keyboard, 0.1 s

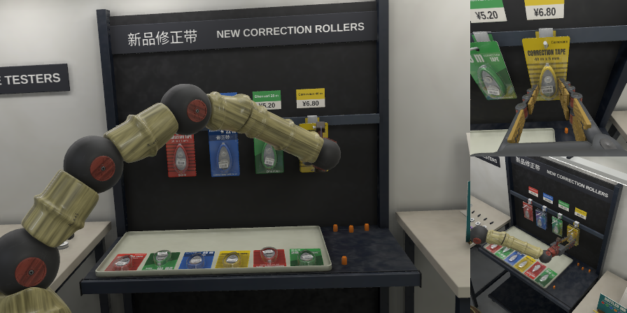R 230 308 1634, 5 20 98, 100 0 -5, 46. Base. Camera 566, -1 18 98, 100 5 0

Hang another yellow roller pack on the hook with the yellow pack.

> z16
